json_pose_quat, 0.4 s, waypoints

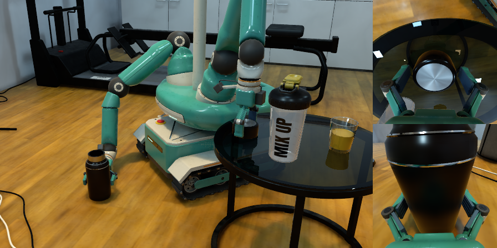R 535 50 67, 46 88 -12, 88 -47 0, 96. L 192 520 409, 0 0 -100, -84 -54 0, 96. Camera 829 1349 846, -43 -82 -38, -89 46 1
{"right": {"position": [0.535, 0.050, 0.067], "rotation": [0.343, -0.640, -0.386, -0.568], "gripper": 0.096}, "left": {"position": [0.192, 0.520, 0.409], "rotation": [0.000, 0.879, -0.478, 0.000], "gripper": 0.096}}

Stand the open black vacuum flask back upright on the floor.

{"right": {"position": [0.524, 0.029, 0.067]}, "left": {"position": [0.196, 0.516, 0.442], "rotation": [0.001, 0.879, -0.477, 0.000]}}
